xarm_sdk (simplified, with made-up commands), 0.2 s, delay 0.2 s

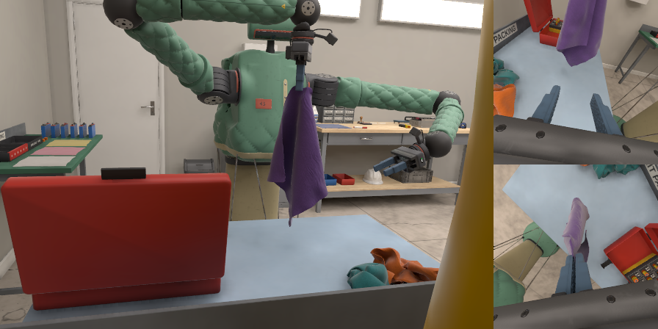R 580 -52 489, 0 0 -100, 88 -47 0, 3. L 585 252 234, -1 -91 -41, -100 1 0, 50. Base. Camera 1623 -450 504, -95 23 -22, 22 97 4
right.set_servo_cartesian([579.8, -52.3, 489.1, -179.9, 0.0, 62.1])
right.set_gripper_position(21)
left.set_servo_cartesian([585.1, 252.5, 233.7, 179.9, -65.9, -90.7])
left.set_gripper_position(383)
base.move(0.0, 0.0, 0.0)

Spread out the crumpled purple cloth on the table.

right.set_servo_cartesian([579.9, -52.3, 489.1, -179.9, 0.0, 62.1])
right.set_gripper_position(6)
left.set_servo_cartesian([585.0, 252.5, 233.8, 179.9, -65.9, -90.7])
left.set_gripper_position(379)
